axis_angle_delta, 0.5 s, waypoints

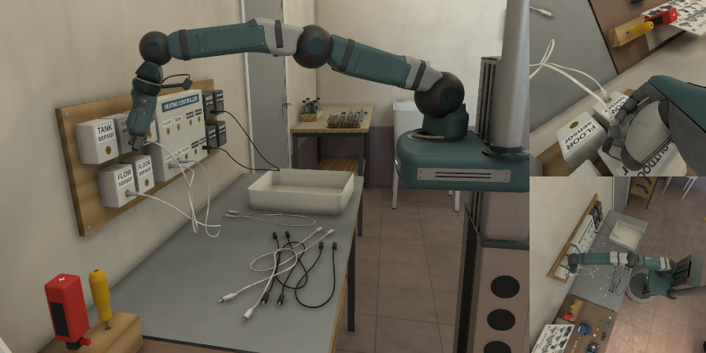R 763 242 363, 46 -46 -76, -2 85 -53, 1, tips 18 34 106, 19 57 108, 6 45 63. Base. Camera 173 1135 566, 28 -92 -28, -96 -28 -5

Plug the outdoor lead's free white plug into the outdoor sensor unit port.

position: 0.8 0.0 0.0; rotation: 0.59 -0.72 -0.37 0.1; gripper: 0.0; thumb: 0.1 1.3 -0.7; index: 0.3 -1.2 -0.7; middle: 0.0 0.0 0.1
base: 0.0 0.0 0.0
